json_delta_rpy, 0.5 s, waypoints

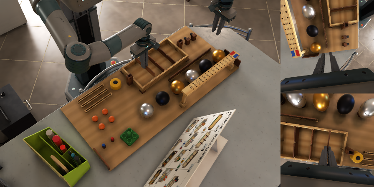R 517 16 985, 7 0 -100, -1 -100 0, 4. L 646 405 1073, 0 0 -100, -100 1 0, 20. Base. Camera 1197 -598 2181, -40 34 -85, 65 76 0

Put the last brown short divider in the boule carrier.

{"right": {"position": {"x": -2.1, "y": -1.1, "z": -10.3}, "rotation": {"roll": -0.1, "pitch": 0.0, "yaw": -0.2}, "grip": 0.00}, "left": {"position": {"x": -0.2, "y": -0.9, "z": 0.5}, "rotation": {"roll": 0.0, "pitch": -0.1, "yaw": 0.4}}, "base": {"forward": 0.2, "left": -0.5, "turn_left": 0.0}}
